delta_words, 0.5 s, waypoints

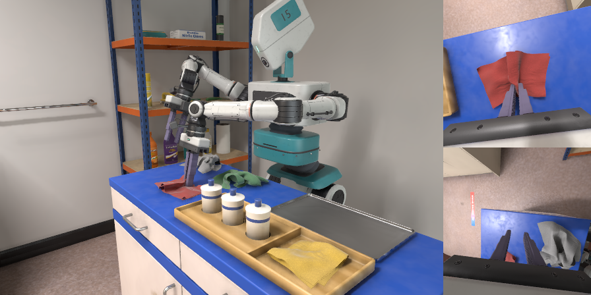R -206 277 1286, -29 94 -19, 78 35 53, 35. L -123 388 1070, -18 98 -12, -56 0 83, 9. Base. Camera 404, 0 24 97, 100 1 0

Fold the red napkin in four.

R right 0 tipnear 1 L right 1 down 4 tipaway 0 close 5 B501500500
